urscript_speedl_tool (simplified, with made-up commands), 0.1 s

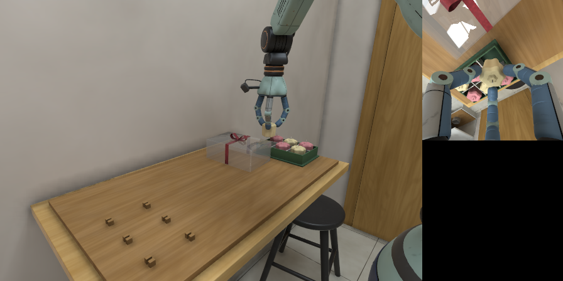R 190 191 786, 0 100 1, 36 -1 93, 39, tips 0 -29 147, 25 13 147, -23 13 146. Base. Camera 1086, 0 30 95, 100 0 0

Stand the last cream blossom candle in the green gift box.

speedl(in_tool([-0.008, 0.001, 0.046, -0.03, 0.03, 0.05]), a=5)
rq_move(211)
set_thumb([0.000, 0.000, 0.000])
set_index([0.000, 0.000, 0.000])
set_middle([0.000, 0.000, 0.000])
set_base([0.000, 0.000, 0.00])
